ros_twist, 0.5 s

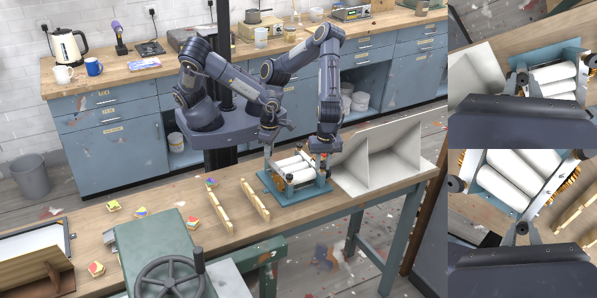R 384 2 114, 0 0 -100, 66 -75 0, 24. L 539 140 113, 0 0 -100, -36 -93 0, 24. Base. Camera 1437 -578 964, -77 29 -57, 38 92 -5

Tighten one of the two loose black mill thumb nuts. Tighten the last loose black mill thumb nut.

right_twist: {linear: {x: -0.001, y: 0.000, z: 0.002}, angular: {x: 0.00, y: 0.00, z: -1.90}}
right_gripper: {position: 0.000}
left_twist: {linear: {x: 0.000, y: 0.000, z: 0.000}, angular: {x: 0.00, y: 0.00, z: -1.90}}
left_gripper: {position: 0.000}
cmd_vel: {linear: {x: 0.000, y: 0.000}, angular: {z: 0.000}}
